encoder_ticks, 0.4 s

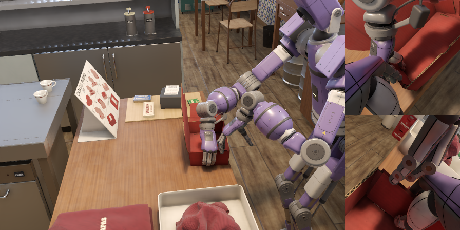R joints 64 1 -49 60 58 -66 -52, 515 98 843, 7 -2 -100, 6 100 -2, 5, tips 16 38 124, 21 59 125, 3 57 125, -12 59 121. L joints 48 32 -42 122 30 -102 35, 409 117 924, -22 15 -96, -94 24 25, 96, tips 15 12 123, 21 -103 125, 4 -106 125, -12 -107 122. Torso joints 486. Base. Camera 733 1216 1764, -5 -86 -52, -99 10 -6
2779,2063,1486,2734,2713,1299,1455,5,16,38,124,21,59,125,3,57,125,-12,59,121,2599,2416,1572,3437,2391,891,2448,96,15,12,123,21,-103,125,4,-106,125,-12,-107,122,486,0,0,2048

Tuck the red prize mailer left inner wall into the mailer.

2782,2062,1486,2730,2714,1299,1454,0,16,48,120,21,56,124,4,50,121,-12,57,121,2585,2417,1564,3420,2377,917,2444,96,15,11,123,21,-105,124,4,-106,125,-12,-107,122,486,0,0,2048
